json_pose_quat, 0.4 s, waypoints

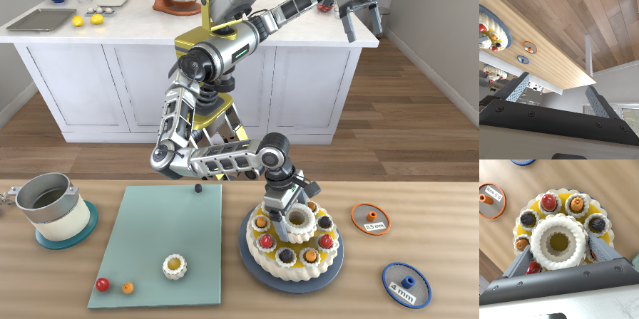R 520 -420 103, 38 -1 -93, -4 -100 0, 101. L 481 105 385, 56 -26 -79, 42 91 0, 110. Camera 599 -831 692, -36 62 -70, 86 51 1
{"right": {"position": [0.520, -0.420, 0.103], "rotation": [0.002, 0.981, -0.019, 0.192], "gripper": 0.101}, "left": {"position": [0.481, 0.105, 0.385], "rotation": [0.320, 0.203, 0.923, -0.070], "gripper": 0.110}}

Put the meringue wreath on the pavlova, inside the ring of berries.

{"right": {"position": [0.520, -0.420, 0.091], "rotation": [0.003, 0.981, -0.020, 0.191], "gripper": 0.110}, "left": {"rotation": [0.320, 0.203, 0.923, -0.069]}}
